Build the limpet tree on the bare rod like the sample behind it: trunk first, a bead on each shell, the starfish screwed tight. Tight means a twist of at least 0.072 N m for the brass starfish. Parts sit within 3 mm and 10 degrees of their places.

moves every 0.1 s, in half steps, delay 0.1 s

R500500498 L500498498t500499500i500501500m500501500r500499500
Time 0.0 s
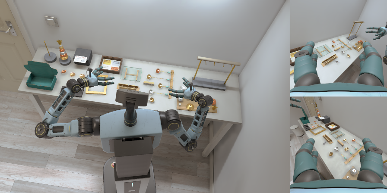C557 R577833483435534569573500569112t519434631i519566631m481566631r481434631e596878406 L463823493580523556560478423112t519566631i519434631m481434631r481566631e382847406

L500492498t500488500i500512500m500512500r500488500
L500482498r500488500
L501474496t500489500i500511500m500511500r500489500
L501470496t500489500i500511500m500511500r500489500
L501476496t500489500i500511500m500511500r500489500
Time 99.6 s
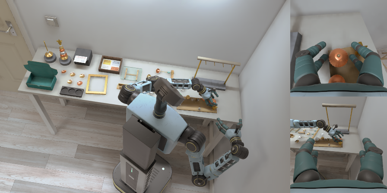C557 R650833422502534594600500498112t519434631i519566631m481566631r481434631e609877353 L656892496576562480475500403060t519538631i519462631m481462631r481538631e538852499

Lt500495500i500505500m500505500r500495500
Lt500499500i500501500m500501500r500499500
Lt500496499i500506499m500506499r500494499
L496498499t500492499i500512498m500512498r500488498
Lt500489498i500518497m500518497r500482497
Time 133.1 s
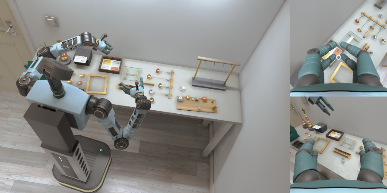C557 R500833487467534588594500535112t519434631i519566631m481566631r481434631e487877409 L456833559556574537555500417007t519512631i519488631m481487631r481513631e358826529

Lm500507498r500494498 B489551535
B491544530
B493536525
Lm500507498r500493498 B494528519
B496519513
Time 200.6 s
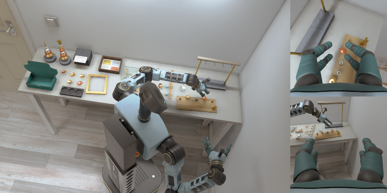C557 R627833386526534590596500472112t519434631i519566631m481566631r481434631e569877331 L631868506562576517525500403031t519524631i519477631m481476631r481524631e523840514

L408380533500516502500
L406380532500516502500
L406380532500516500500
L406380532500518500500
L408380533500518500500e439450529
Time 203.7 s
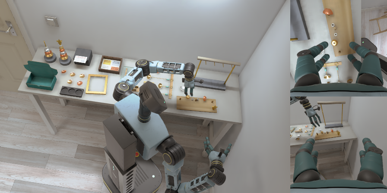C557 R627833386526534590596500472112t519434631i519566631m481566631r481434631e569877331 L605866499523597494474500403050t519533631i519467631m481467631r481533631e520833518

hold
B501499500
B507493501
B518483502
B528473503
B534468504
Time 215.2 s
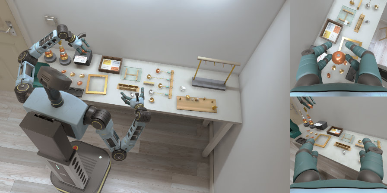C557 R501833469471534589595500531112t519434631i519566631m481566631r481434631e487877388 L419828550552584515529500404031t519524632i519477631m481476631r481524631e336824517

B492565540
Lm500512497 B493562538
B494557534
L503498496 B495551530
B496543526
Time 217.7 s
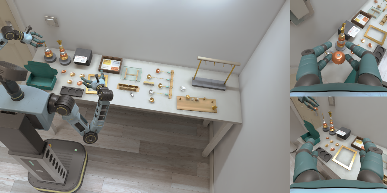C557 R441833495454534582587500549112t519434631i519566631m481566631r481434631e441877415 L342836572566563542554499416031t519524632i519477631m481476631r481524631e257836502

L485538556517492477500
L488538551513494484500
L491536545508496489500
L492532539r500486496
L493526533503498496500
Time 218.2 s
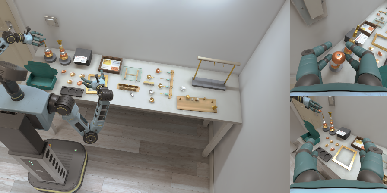C557 R441833495454534582587500549112t519434631i519566631m481566631r481434631e441877415 L340843583571551549557500418031t519524632i519477631m481476631r481524631e257843500

L496518522m500515496
hold
hold
hold
Lm500515495
hold
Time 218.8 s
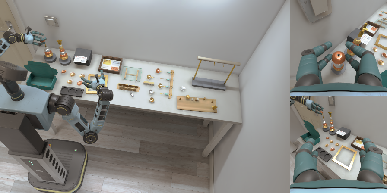C557 R441833495454534582587500549112t519434631i519566631m481566631r481434631e441877415 L340845586571550549557500418031t519524632i519477631m481476631r481524631e259844500

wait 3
L501498496
hold
hold
L500498498
hold
hold
L504506503
L507514505
L509518506
L505520505
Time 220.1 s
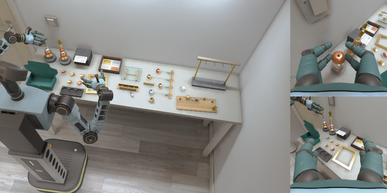C557 R441833495454534582587500549112t519434631i519566631m481566631r481434631e441877415 L340846586571550549557500418031t519524632i519477631m481476631r481524631e259844500

L502518500
L500518498
L498522498m500515495
L498528498
L498542498r500485495
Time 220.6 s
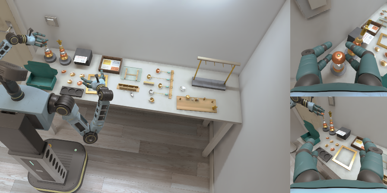C557 R441833495454534582587500549112t519434631i519566631m481566631r481434631e441877415 L341850587571550549557500418031t519524632i519477631m481476631r481524631e260845500

L500554498
L498562498e498518489
L498556498m500495502r500505502
L498544498m500489504r500511504
L498532498t500504500i500496500m500484504r500516504
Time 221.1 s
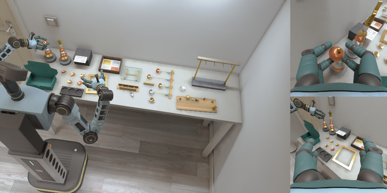C557 R441833495454534582587500549112t519434631i519566631m481566631r481434631e441877415 L341860587571550549557500418031t519524632i519477631m481486628r481514628e260849498

Lt500508500i500492500m500485502r500516502
L500510498
Lm500493500
Lr500503500
Lr500501500
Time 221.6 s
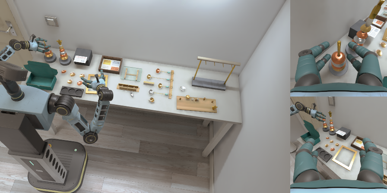C557 R441833495454534582587500549112t519434631i519566631m481566631r481434631e441877415 L341864587571550549557500418046t519531632i519469631m481470631r481531631e260850497

L498498498
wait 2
L489494492t500502500i500497500m500498500r500502500
L480488486
L473472480i500498500
L472450478
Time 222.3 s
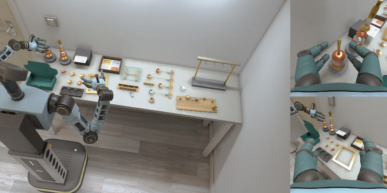C557 R441833495454534582587500549112t519434631i519566631m481566631r481434631e441877415 L339863585571550549557500418050t519533631i519467631m481467631r481533631e258850496

L468418475
L465392473
L467374469
L476364469498496502500t500494500i500506500m500506500r500494500
L508368469495488507500t500488500i500512500m500512500r500488500
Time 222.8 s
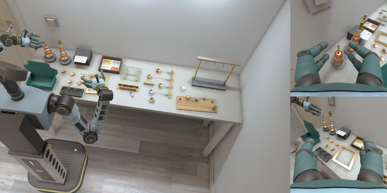C557 R441833495454534582587500549112t519434631i519566631m481566631r481434631e441877415 L333843581570550550558500418049t519532632i519468631m481468631r481532631e252843496

L540376473491482513500t500496500i500502500m500502500r500497500
L572392477489476514500t500495499i500508499m500508499r500492499e557430562
L583408482487474516500t500496500i500505500m500505500r500495500
L576430486489476512500t500495499i500505499m500505499r500494499
L557450489492482511500t500492498i500510498m500510498r500489497
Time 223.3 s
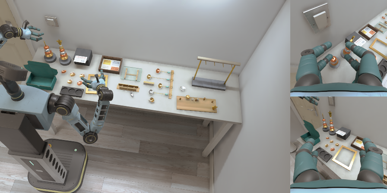C557 R441833495454534582587500549112t519434631i519566631m481566631r481434631e441877415 L343824577560559554568500426030t519523631i519477631m481477631r481523631e259833504

L534470492t500498499i500502499m500503499r500497499
Lt500495499i500507498m500508498r500493498
Lt500503501i500497501m500497501r500504501
hold
Li500496502r500505502
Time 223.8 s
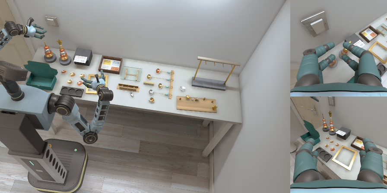C557 R441833495454534582587500549112t519434631i519566631m481566631r481434631e440877415 L349819576554563556572500431021t519519630i519482630m481483630r481517630e266827509

hold
L498498498
B501496497
B504490493
B507483487
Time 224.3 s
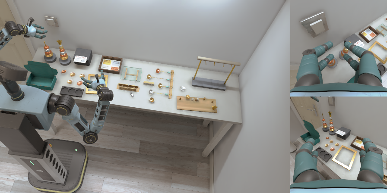C557 R442833494454534582587500549112t519434631i519566631m481566631r481434631e441877415 L350819576554563556572500430026t519521631i519479631m481479631r481521631e267827509

B509477481
B511470476
B513464471
B516458467
B517452462
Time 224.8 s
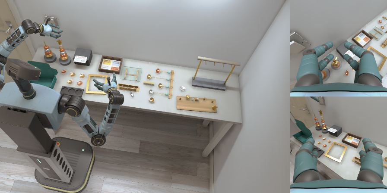C557 R467833489462534586592500540112t519434631i519566631m481566631r481434631e459877410 L383819580560563550564500423026t519521631i519479631m481479631r481521631e295827521

B519447459
B520443455
B521439452
B522436449
B523434448
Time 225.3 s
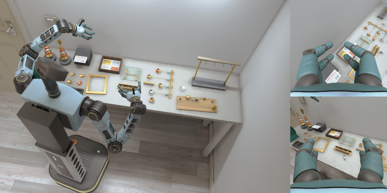C557 R505833476476534591597500526112t519434631i519566631m481566631r481434631e481877400 L436820579566563541552500415026t519521631i519479631m481479631r481521631e334827533

B524432446
B524431446
B524431445
B523431446
B523432447
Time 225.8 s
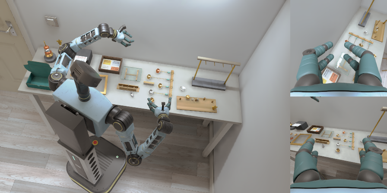C557 R556833447496534594600500504112t519434631i519566631m481566631r481434631e518877376 L511820562574563525532500405026t519521631i519479631m481479631r481521631e406827540

B523434448
B522437450
B521440453
B520444456
B518449459
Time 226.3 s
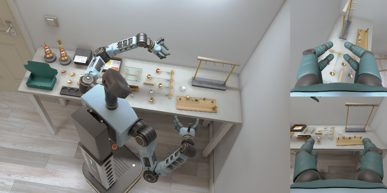C557 R589833418512534593599500487112t519434631i519566631m481566631r481434631e538877357 L563819539577563513516500401026t519521631i519479631m481479631r481521631e452827536

B516454463
B515459468
B513465473
B511472478
B508479483
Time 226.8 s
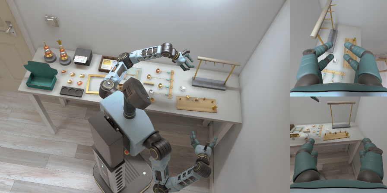C557 R611833392524534591597500474112t519434631i519566631m481566631r481434631e554877336 L602819515578563503503500400026t519521631i519479631m481479631r481521631e495827525

B506485488
B503492493
hold
hold
hold
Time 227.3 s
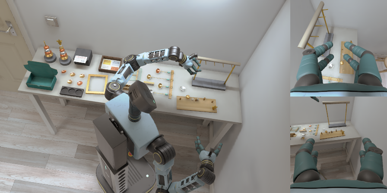C557 R614833387526534590596500472112t519434631i519566631m481566631r481434631e556877332 L607819511578563501501500400026t519521631i519479631m481479631r481521631e502827522

hold
hold
hold
hold
hold
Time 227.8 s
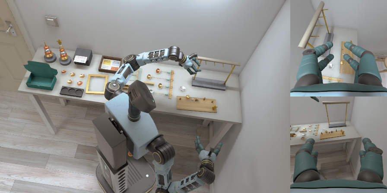C557 R614833387526534590596500472112t519434631i519566631m481566631r481434631e556877332 L608819510578563501501500400026t519521631i519479631m481479631r481521631e502827522

L500512498500498500500
L507530493500498502500
L519560487499494504500
L527586485499492506500
L534606480500490508500
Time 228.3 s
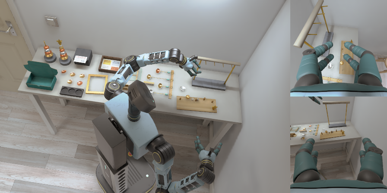C557 R614833387526534590596500472112t519434631i519566631m481566631r481434631e556877332 L609825510577564502502500400026t519521631i519479631m481479631r481521631e502828522

L539620479500488508500
L541626478500488508500
L542632476498488508500e528542473
L542632476498486508500
L540632475498486508500
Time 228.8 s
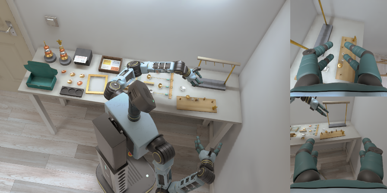C557 R614833387526534590596500472112t519434631i519566631m481566631r481434631e556877332 L618849506573568507510500401026t519521631i519479631m481479631r481521631e507837518

L540632475498488508500
L539630477498488508500
L537618479498488508500
L532604482499490506500e534526460
L525582485499492504500
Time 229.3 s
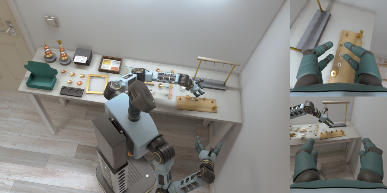C557 R614833387526534590596500472112t519434631i519566631m481566631r481434631e556877332 L626874502568572512519499402026t519521631i519479631m481479631r481521631e513845510

L518562489501494504500
L509538494
hold
hold
hold
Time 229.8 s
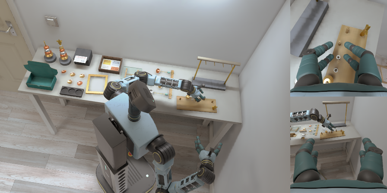C557 R614833387526534590596500472112t519434631i519566631m481566631r481434631e556877332 L629884500566574515522500402026t519521631i519479631m481479631r481521631e518848505

hold
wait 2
L496510499
L496522501498500498500
L496530501
L498532502
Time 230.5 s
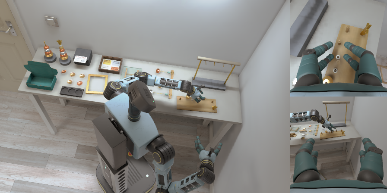C557 R614833387526534590596500472112t519434631i519566631m481566631r481434631e556877332 L629886500566574514522500402026t519521631i519479631m481479631r481521631e517848505

L498530502
L498528500
L498518500
hold
hold
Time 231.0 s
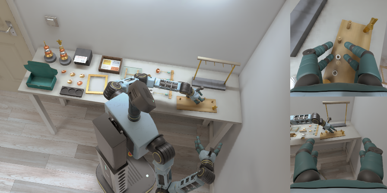C557 R614833387526534590596500472112t519434631i519566631m481566631r481434631e556877332 L629892500566574514522499402026t519521631i519479631m481479631r481521631e517851503

Lt500496500i500505500m500504500r500494500
hold
Lt500496500i500505500r500494500
Lt500496500i500504500m500504500
Lt500498499i500504498m500503499r500496498
